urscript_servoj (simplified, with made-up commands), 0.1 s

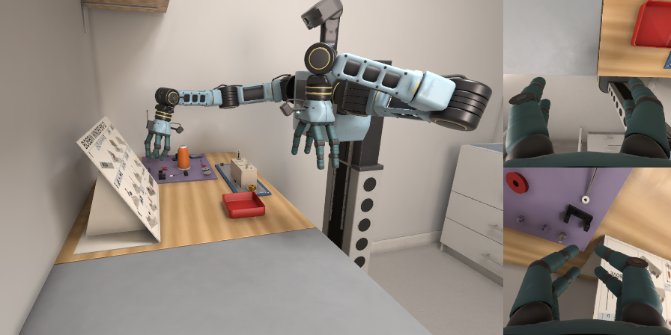R joints 78 31 -75 67 -106 77 101, 643 -178 108, 27 12 -96, -39 92 1, 21, tips 19 -19 131, 19 18 131, -19 19 131, -19 -19 131. L joints 97 104 -75 138 -75 106 -54, 285 360 219, 0 0 -100, 0 -100 0, 112, tips 19 66 131, 19 -66 131, -19 -66 131, -19 66 131. Torso joints 680. Base. Camera 658 1001 406, -30 -91 -29, -95 31 2
right: servoj([1.3635, 0.5375, -1.3045, 1.1634, -1.8447, 1.3472, 1.7643])
right: rq_move(206)
right: set_thumb([0.019, -0.019, 0.131])
right: set_index([0.019, 0.018, 0.131])
right: set_middle([-0.019, 0.019, 0.131])
right: set_ring([-0.019, -0.019, 0.131])
left: servoj([1.6911, 1.8068, -1.3058, 2.4043, -1.3017, 1.8452, -0.9392])
left: rq_move(0)
left: set_thumb([0.019, 0.066, 0.131])
left: set_index([0.019, -0.066, 0.131])
left: set_middle([-0.019, -0.066, 0.131])
left: set_ring([-0.019, 0.066, 0.131])
set_torso([0.680])
set_base([0.000, 0.000, 0.0000])

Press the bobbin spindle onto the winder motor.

right: servoj([1.3622, 0.4562, -1.2952, 0.8975, -1.8660, 1.2468, 1.6790])
right: set_index([0.019, 0.019, 0.131])
set_base([0.000, 0.000, -0.0001])
